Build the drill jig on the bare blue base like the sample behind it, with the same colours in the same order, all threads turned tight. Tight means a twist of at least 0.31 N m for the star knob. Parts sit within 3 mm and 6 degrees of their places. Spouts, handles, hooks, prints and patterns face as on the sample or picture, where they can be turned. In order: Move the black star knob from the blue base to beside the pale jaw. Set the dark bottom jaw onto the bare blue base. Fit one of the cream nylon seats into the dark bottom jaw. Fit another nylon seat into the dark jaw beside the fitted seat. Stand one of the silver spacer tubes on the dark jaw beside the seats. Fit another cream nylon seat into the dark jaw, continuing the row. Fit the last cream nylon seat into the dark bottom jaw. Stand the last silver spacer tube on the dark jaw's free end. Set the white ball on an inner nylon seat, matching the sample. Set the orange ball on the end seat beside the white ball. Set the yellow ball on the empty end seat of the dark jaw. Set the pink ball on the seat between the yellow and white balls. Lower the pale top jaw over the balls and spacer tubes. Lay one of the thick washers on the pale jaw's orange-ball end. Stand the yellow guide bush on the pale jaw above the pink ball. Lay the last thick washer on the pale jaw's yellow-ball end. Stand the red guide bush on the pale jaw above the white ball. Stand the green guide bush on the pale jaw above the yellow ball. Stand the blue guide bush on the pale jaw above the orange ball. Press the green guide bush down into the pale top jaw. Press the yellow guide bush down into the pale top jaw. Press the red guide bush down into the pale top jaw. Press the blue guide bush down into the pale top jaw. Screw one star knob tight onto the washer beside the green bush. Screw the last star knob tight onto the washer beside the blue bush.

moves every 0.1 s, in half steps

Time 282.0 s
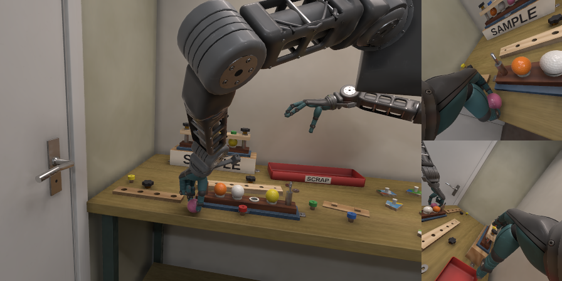C513 R593541544450587500413450501096t515488623i521606624m504606625r487607622e712520496 L491593451501600500550499413022t515479624i515428625m507456569r490460561e503491357

L500468500500504500500
L510440503500510500500m500500497r500499497
L525418507500516500500
L549414514500522500500m500500497r500499498
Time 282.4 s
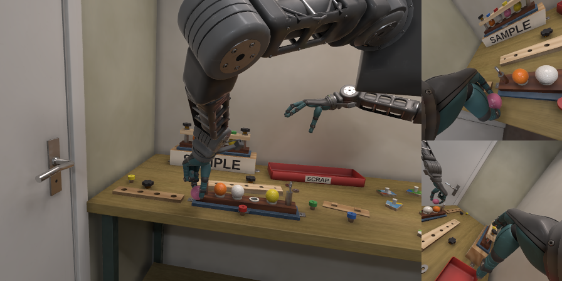C513 R593541544450587500413450501096t515488623i521606624m504606625r487607622e712520496 L493583452500600500545500410022t515479624i515428625m507456566r490459558e503486353

L574428519500526500500
L595448524502526499500
L607468527502526499500m500499498r500499499
L611484529502526499500e488516525
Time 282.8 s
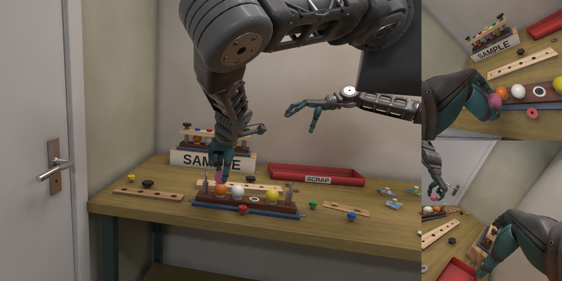C513 R593541543450587500413450501096t515488623i521606624m504606625r487607622e712520496 L513571457500600500526500403022t515479624i515428625m507456563r490458556e503483352

L612498531500528500500
L604510527501526502500
L595524524502524499500
L573536517502520499500
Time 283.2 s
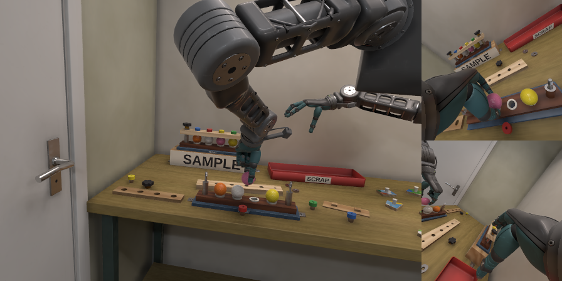C513 R593541543450587500413450501096t515488623i521606624m504606625r487607622e712520496 L534574462500600501509501400022t515479624i515428625m507455562r490458556e501490360

L545546512500516500500
L522546504500512500500
L507538500
L500524500
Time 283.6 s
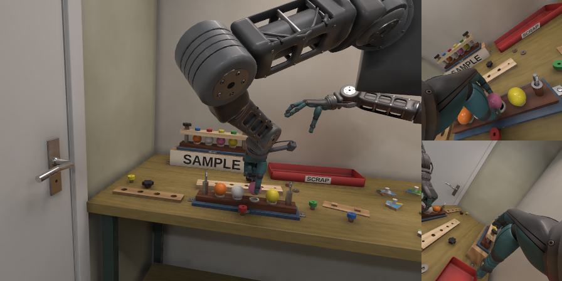C513 R593541544450587500413450501096t515488623i521606624m504606625r487607622e712520496 L538582463500600501502501400022t515479624i515428625m507455562r490458556e501496364

L500514500
hold
L500502500
hold
hold
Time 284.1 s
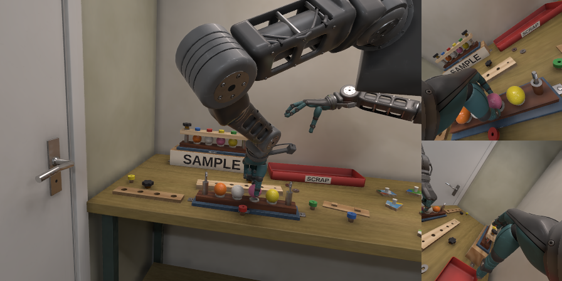C513 R593541544450587500413450501096t515488623i521606624m504606625r487607622e712520496 L538584463500600501502501400022t515479624i515428625m507455562r490458556e501497365

Re489512488 L500500500500502500500
Re471534466
Re453550450
Re443554447
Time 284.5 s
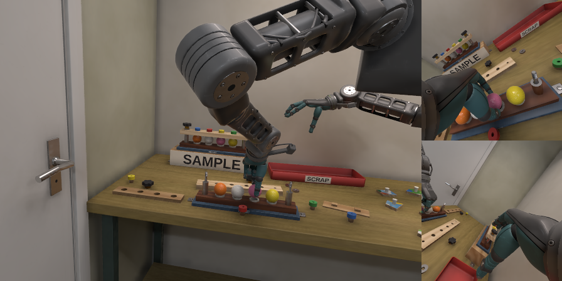C513 R593541544450587500413450501096t515488623i521606624m504606625r487607622e707525491 L538584463500600501501501400022t515479624i515428625m507455562r490458556e501497365

Re437552449
R500500500e433548450
Re429544452 Lt502483496r500499500
R499500498e426538454
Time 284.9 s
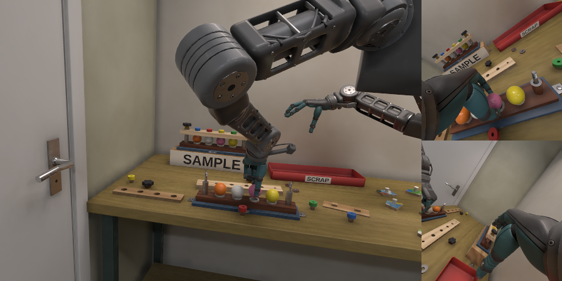C513 R593541544450587501413450501096t515488623i521606624m504606625r487607622e694535481 L538584463500600501501501400022t515479624i515428625m507455562r490458556e501497365

Re421536458
Re426528464
R499500498
hold
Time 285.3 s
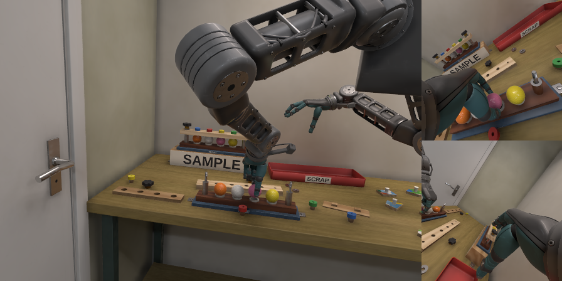C513 R593541544450587501413450502096t515488623i521606624m504606625r487607622e681540473 L538584463500600501501501400022t515479624i515428625m507455562r490457556e501497365

L501500502
hold
hold
L500504500
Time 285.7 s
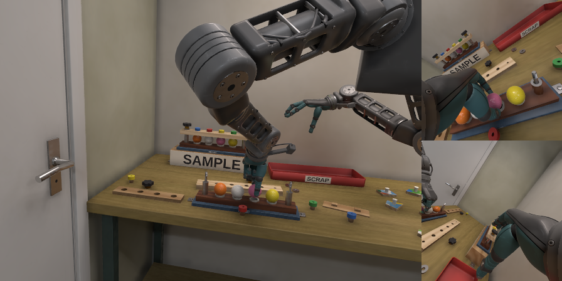C513 R593541543450587501413450501096t515488623i521606624m504606625r487607622e681540473 L538584463500600501501501400022t515479624i515428625m507455562r490457556e501497365

L500510500
L500512500
L498510501t501487497i501513497
Lt500496499i500504499
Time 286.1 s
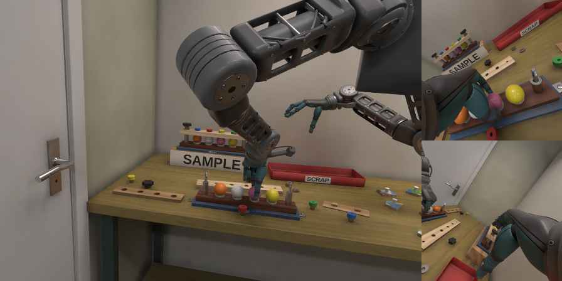C513 R593541543450587501413450501096t515488623i521606624m504606625r487607622e681540474 L538586464500600501501501400022t515479624i515428625m507455562r490457556e501498365

Lt500501500i500499500
Lt500503500i500497500
Lt500505500i500495500
Lt500507500i500493500m500501505r500502504
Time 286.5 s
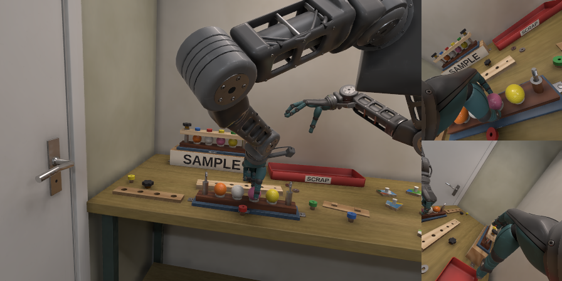C513 R593541543450587501413450501096t515488623i521606624m504606625r487607622e681540474 L538586464500600501501501400026t515482624i515426625m507455562r490457556e501498365

Lt500505500i500495500m500501506r500503506
Lt500502500m500500506r500503507
Lm500500506r500501506
Lm500500506
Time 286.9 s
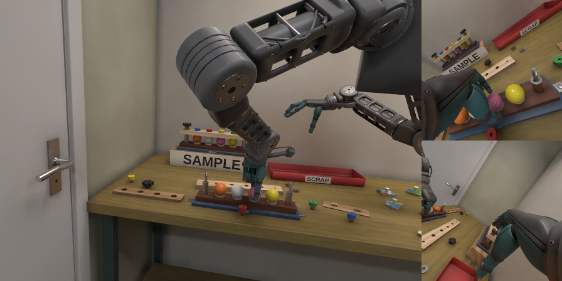C513 R593541544450587501413450501096t515488623i521606624m504606625r487607622e681540474 L538586464500600501501501400034t515487624i515420625m507456570r490460564e501498365

L500496500
L500482500
L500466503r500500501e492480499
L496454512
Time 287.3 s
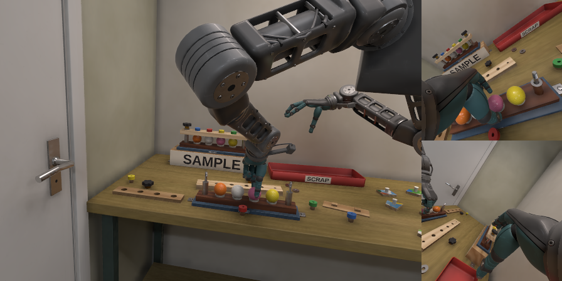C513 R593541543450587501413450501096t515488623i521606624m504606625r487607622e681540474 L538583464500600501501501400034t515487624i515420625m507456574r490460566e501496365

L494450526
L490462549
L489478564
L488496562
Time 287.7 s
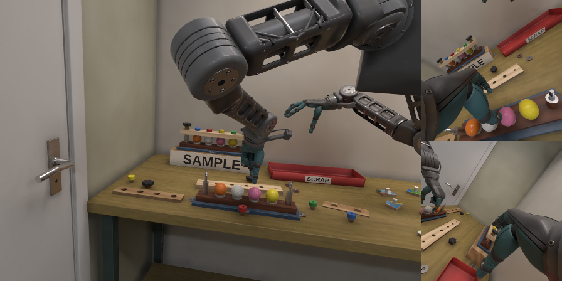C513 R593541543450587501413450501096t515488623i521606624m504606625r487607622e681540474 L536576470500600501501501400034t515487624i515420625m507456574r490460566e498495371

L492504547
L495506523
L499502508
hold
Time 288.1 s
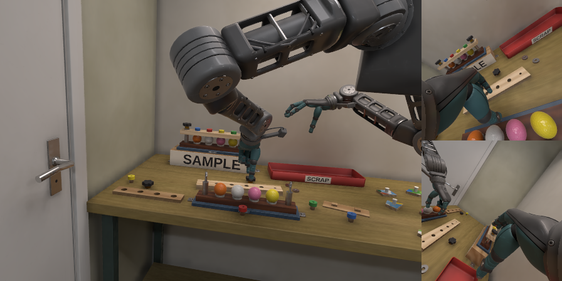C513 R593541544450587501413450501096t515488623i521606624m504606625r487607622e681540474 L535576478500600501501501400034t515487624i515420625m507456574r490460566e497497377

L500500500
hold
Li500499500m500500501
Lt500506501i501492501m499499512r500501505
Lt500515501i503484501m498491532r499499524
Lt500521499i505479499m498462546r498473550
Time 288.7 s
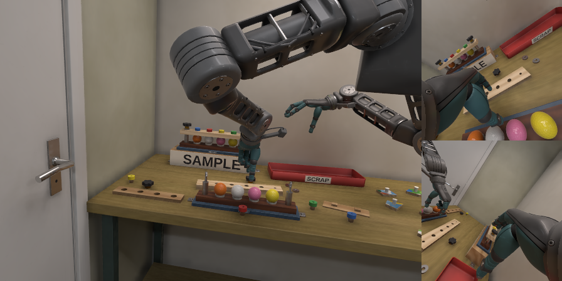C513 R593541544450587501413450501096t515488623i521606624m504606625r487607622e681540474 L535576478500600501501501400053t515497625i517407626m505452599r490462583e497497377

Lt500519498i505486499m498441536r498445549
Li503491498m500457518r498437527
Lm500476501
Lm500489499r500482497
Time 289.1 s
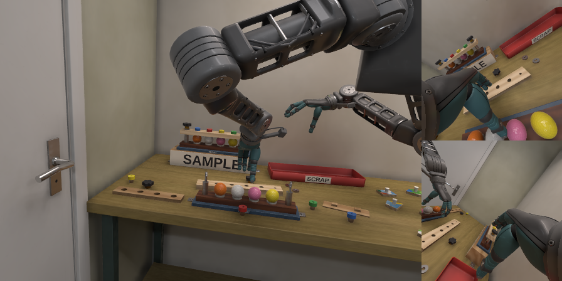C513 R593541544450587501413450501096t515488623i521606624m504606625r487607622e681540474 L535576478500600501501501400096t515512623i521398625m504400625r487397623e497497377

hold
hold
L497496517t500488501i500504500m500509500r500507500
L492492537500502500500t500484502i500509500m500512500r500513500
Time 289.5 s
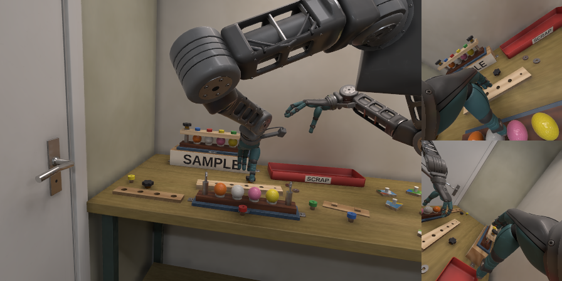C513 R593541543450587501413450501096t515488623i521606624m504606625r487607622e681540474 L535575480500600501501501400090t515506624i520403627m504399625r488398621e497497377

L489494564500504500500t500492501m500512500r500513500e488500562
L485500579498506501500t500495500i501505498m500505500r500505500
L487512582498506501500i501500499m500504500r500503500
L488522572500506500500t500498500i500499500m500501500r500502500
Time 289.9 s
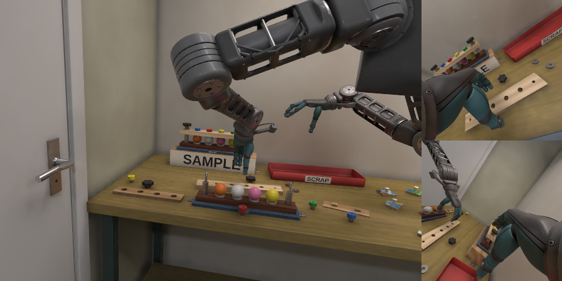C513 R593541544450587501413450501096t515488623i521606624m504606625r487607622e681540474 L532576495500600500497500400074t515498624i521408625m504408625r488408621e495497391

L493534549t500493500i500504500m500504500
L495540528501504502500t500496500i500503500m500501500
L499536513t500490500i500506500m500503500
L500528503t500503500i500499500m500499500
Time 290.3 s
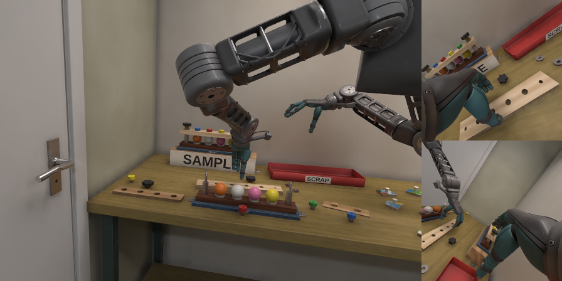C513 R593541544450587501413450501096t515488623i521606624m504606625r487607622e681540474 L531583501499600500495500400066t515492625i521412625m504410625r488409621e496501398

L500516500t500505500i500498500
L499510498m500499500
hold
hold
hold
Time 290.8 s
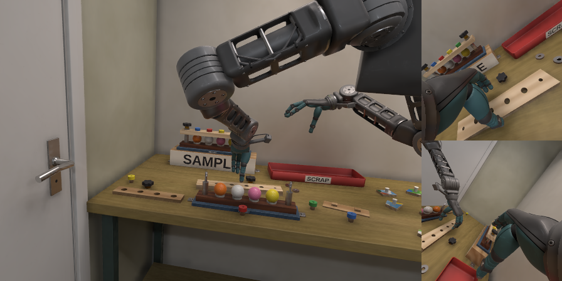C513 R593541544450587501413450501096t515488623i521606624m504606625r487607622e681540474 L531585501499600500495500400072t515496625i521410625m504409625r488409621e497502399

L500516500499500498500
L501532502
L503542500
L503538500500502500500t500496500i500505500m500505500r500505500
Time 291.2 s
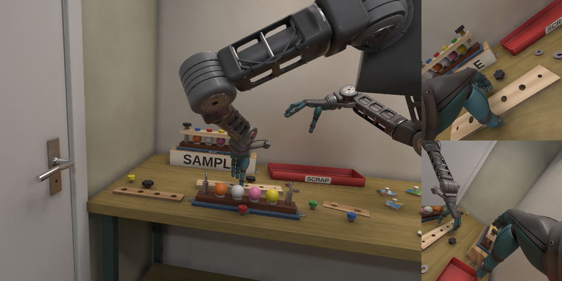C513 R593541544450587501413450501096t515488623i521606624m504606625r487607622e681540474 L531591501500600500495500400072t515496625i521410625m504410625r488409621e498505400

L500532500e507508510
L498524501t500496500i500505500m500505500r500505500e504504509
Lt500496500i500505500m500505500r500505500
L502506499t500496500i500505500m500505500r500505500
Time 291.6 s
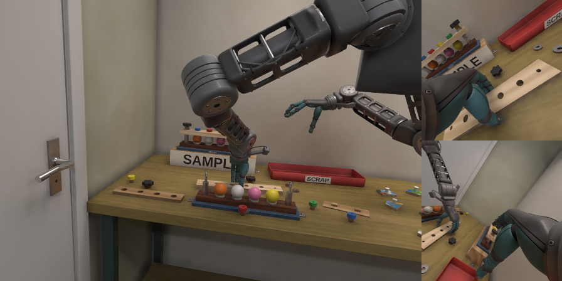C513 R593541544450587501413450501096t515488623i521606624m504606625r487607622e681540474 L531595501500600500494500400061t515492625i521416625m504416625r488415621e499506401

Lt500496500i500505500m500505500r500505500
L500502500t500496500i500505500m500505500r500505500
Lt500496500i500505500m500505500r500505500
Lt500501500i500501500m500505500r500505500
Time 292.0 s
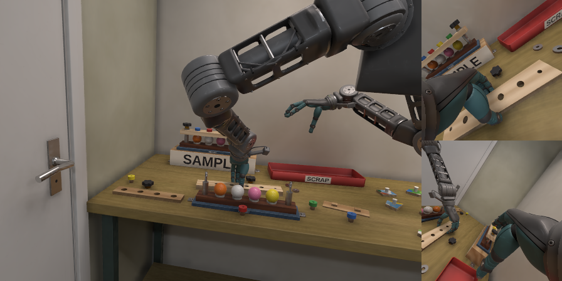C513 R593541544450587501413450501096t515488623i521606624m504606625r487607622e681540474 L531595501500600500494500400052t515489625i521422626m504422625r488422621e499506401

Lt501484498i500508499m500504499r500505500
Lt502466493i499517497m500507498
Lt504453485i499524494m500511497r500505499
Lr500506499
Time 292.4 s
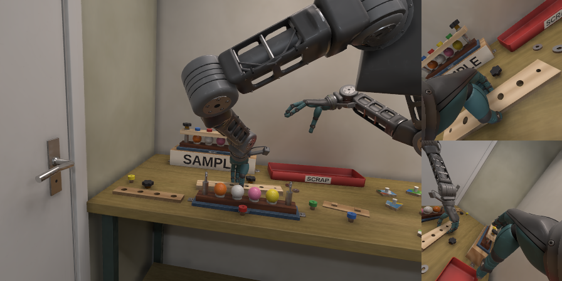C513 R593541544450587501413450501096t515488623i521606624m504606625r487607622e681540474 L531595501500600500494500400048t516486624i520423625m504423625r487423622e499506401

Lt503454484i500528492m501515496r500507499
hold
hold
hold
hold
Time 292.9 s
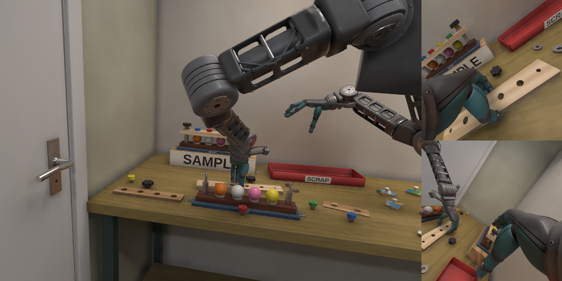C513 R593541544450587501413450501096t515488623i521606624m504606625r487607622e681540474 L531595501500600500494500400048t516486625i521423625m504423625r487423622e499506401

L500482500
L499460498500502500500
L498430497500504500500
L497412490500506500500
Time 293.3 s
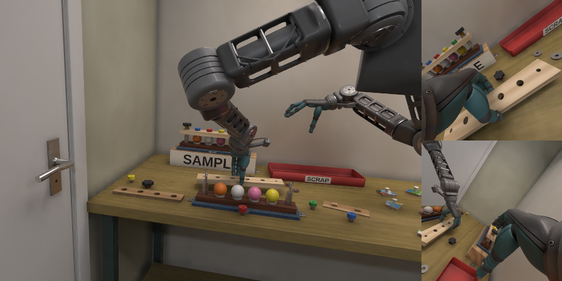C513 R593541544450587501413450501096t515488623i521606624m504606625r487607622e681540474 L531586500500600500493500400048t516486625i521423625m504423625r487423622e497503400

L500402476500508500500
L500406458500508500500e475438454
L502416440499508498500
L503430424499508498500
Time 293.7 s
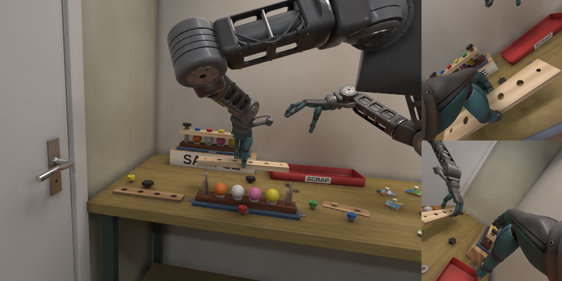C513 R593541544450587501413450501096t515488623i521606624m504606625r487607622e681540474 L531570493500600500488500401048t516486625i521423625m504423625r487423622e493491391

L504448412499508498500
L505466406500508500500t501454484r501507499
L504482409500508500500
L504494419500506500500
